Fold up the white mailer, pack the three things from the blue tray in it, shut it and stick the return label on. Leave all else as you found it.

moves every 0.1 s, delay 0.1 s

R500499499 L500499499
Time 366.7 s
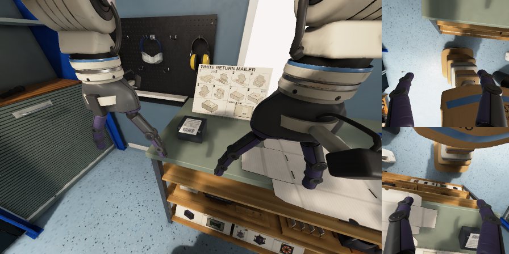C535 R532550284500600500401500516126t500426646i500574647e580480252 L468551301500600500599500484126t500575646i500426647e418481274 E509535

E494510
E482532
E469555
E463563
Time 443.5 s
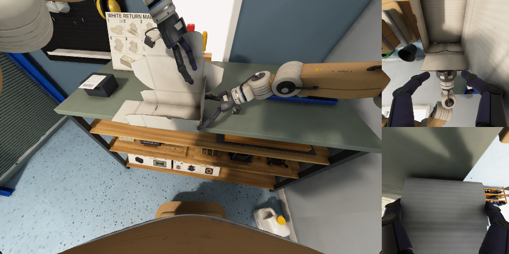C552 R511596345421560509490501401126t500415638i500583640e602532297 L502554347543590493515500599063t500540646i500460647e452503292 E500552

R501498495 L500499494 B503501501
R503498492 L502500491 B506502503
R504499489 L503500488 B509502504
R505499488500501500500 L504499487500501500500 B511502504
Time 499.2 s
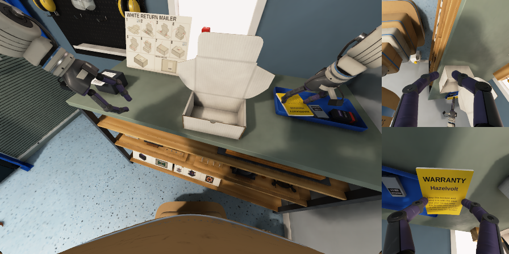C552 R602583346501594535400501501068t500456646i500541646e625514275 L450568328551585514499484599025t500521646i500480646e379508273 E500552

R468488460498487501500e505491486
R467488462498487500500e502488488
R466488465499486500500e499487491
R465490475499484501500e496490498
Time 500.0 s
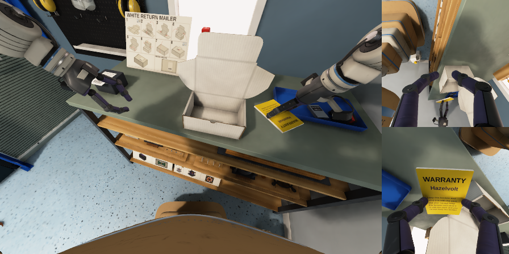C552 R574576326486594531410501457068t500456646i500541646e625505269 L450569328551585514498484599025t500521646i500480646e379508273 E500552

R471500510500482500500
R471500511501481500500
R471501511500481501500
R471500511500482501500
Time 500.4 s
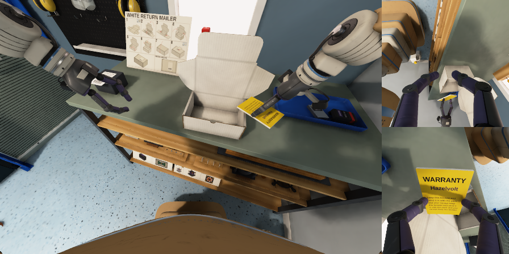C552 R561577331478594525425500434068t500456646i500541646e618504277 L450568328551585514498484599025t500521646i500480646e379508273 E500552

R472500511501483500500
R472500511501483500500
R472500511501482501500
R472500511501482501500
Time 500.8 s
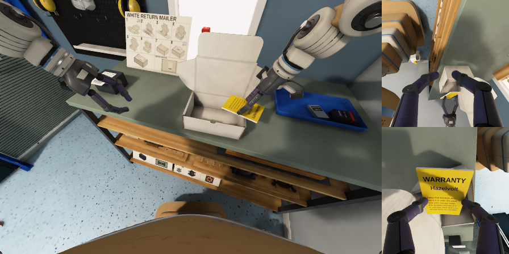C552 R548578337472594518446500416068t500456646i500541646e608503285 L450568328551585514498484599025t500521646i500480646e379508273 E500552

R472501511500483500500
R472501511500483500500
R475500510501485501500
R486499505501491501500
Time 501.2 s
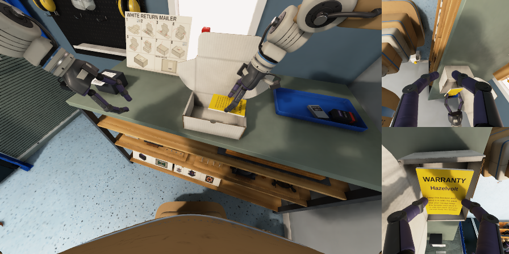C552 R535579342468594510470500405068t500456646i500541646e596504292 L450569328551585514498484599025t500521646i500480646e379508273 E500552

hold
hold
R501498499
hold
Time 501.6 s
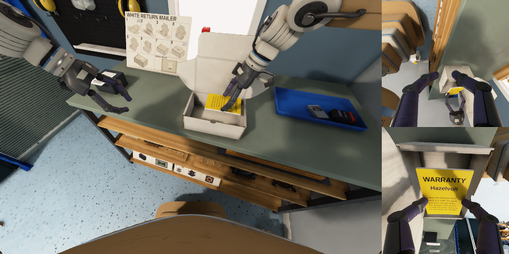C552 R533579343467594509475500403068t500456646i500541646e592504293 L450568328551585514498484599025t500521646i500480646e379508273 E500552

R500501499
R501511498
R502523498
R502533499
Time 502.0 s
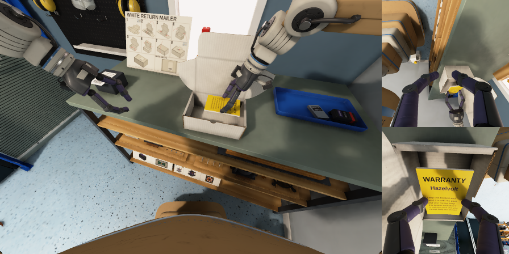C552 R533582343467594509475500403068t500456646i500541646e593505294 L450569328551585514498484599025t500521646i500480646e379508273 E500552

R502537500
R502536499
R502530499501501500500
R501522499
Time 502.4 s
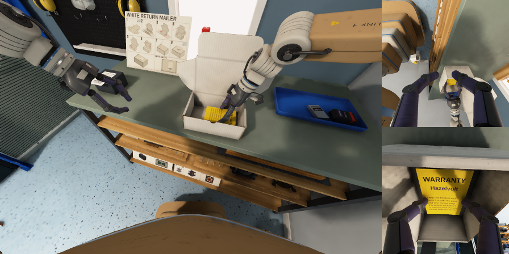C552 R533598343467594508475500403068t500456646i500541646e594514297 L450569328551585514498484599025t500521646i500480646e379508273 E500552

R501514499
R501506499
hold
hold
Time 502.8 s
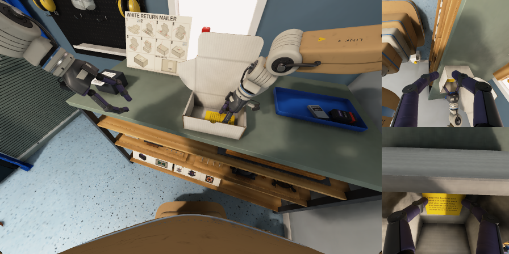C552 R533604343467594509474500403068t500456646i500541646e594519299 L450568328551585514498484599025t500521646i500480646e379508273 E500552

hold
hold
R501499499
R502499500
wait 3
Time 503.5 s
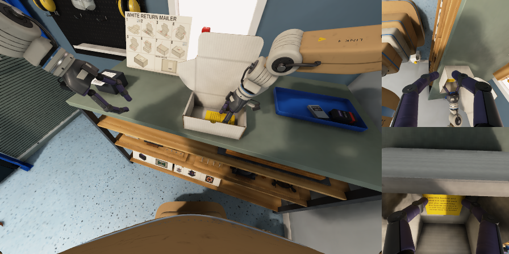C552 R534604343467594509474500403068t500456646i500541646e594519299 L450569328551585514498484599025t500521646i500480646e379508273 E500552

Rt500503500i500494500
Rt500499500i500499500
Rt500495500i500507500
Rt500493500i500510500
Ri500511500
Ri500506500
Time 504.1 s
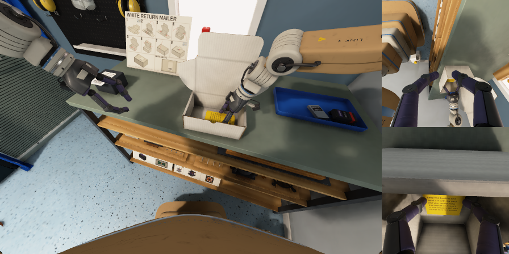C552 R534604343467594509474500403077t500452646i500545647e594519299 L450569328551585514498484599025t500521646i500480646e379508273 E500552

Ri500502500
hold
R501498499
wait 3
R501491499e496493499
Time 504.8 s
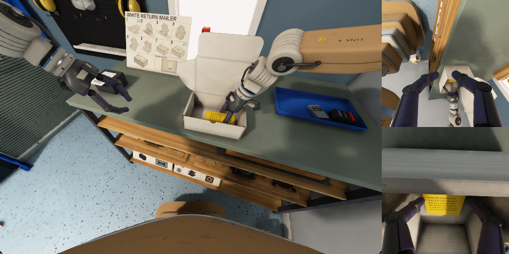C552 R534604343467594509474500403085t500449646i500551647e594519299 L450568328551585514498484599025t500521646i500480646e379508273 E500552

R501475498
R500460498
R500452499
R508454497500502500500
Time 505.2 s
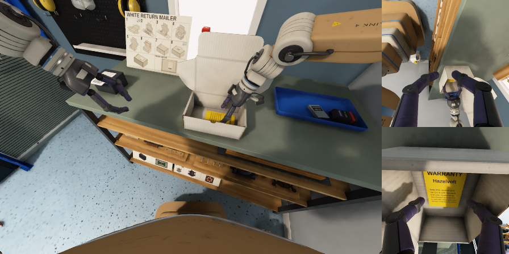C552 R534594343467594510474501403085t500449646i500551647e594512296 L450568328551585514498484599025t500521646i500480646e379508272 E500552

R523466492500508499500
R536480487500514499500
R544491484500516499500
R547497483499517499500e535499477
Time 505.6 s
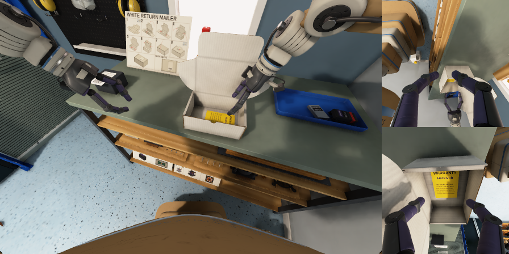C552 R543580340469594514463502407085t500449646i500551647e602505289 L450568328552585514498484599025t500521646i500480646e379508273 E500552

R548498484499518499500e533501476
R548498484500519499500e532504475
R547499486500518499500e529505475
R547500489500517499500
